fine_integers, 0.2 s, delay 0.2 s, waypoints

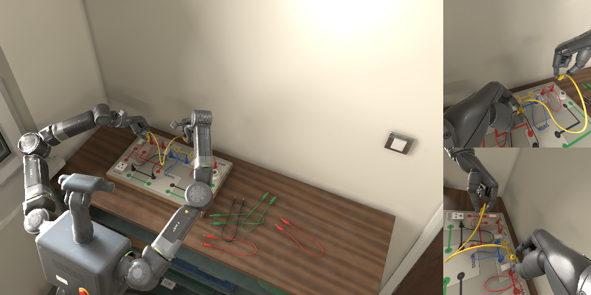R 650 -56 1087, -10 6 -99, 67 75 -3, 1, tips 12 35 124, 16 58 126, 7 45 65, -10 42 58, -22 41 53. L 596 113 1068, -4 -58 -81, -100 3 3, 2, tips 15 -35 124, 16 -59 125, 6 -45 65, -10 -43 58, -22 -41 52. Base. Camera -383 -727 2364, 61 30 -74, 45 -89 2
65046,-5617,108686,-10818,-28274,-246,113,1213,3506,12446,1603,5762,12632,681,4475,6535,-990,4190,5799,-2176,4063,5251,59644,11305,106827,18300,-18701,5577,162,1535,-3542,12445,1577,-5919,12529,639,-4488,6464,-1025,-4254,5764,-2166,-4082,5247,0,0,0

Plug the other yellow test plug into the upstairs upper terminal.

69957,-4247,105686,-13187,-25142,-1887,83,1412,4413,12153,1747,4889,12367,676,4473,6497,-1003,4243,5744,-2144,4058,5246,64103,13567,105827,18238,-18710,5652,32,1632,-4223,12200,1656,-5259,12337,632,-4498,6448,-1067,-4262,5571,-2124,-4078,5259,-2,-1,0
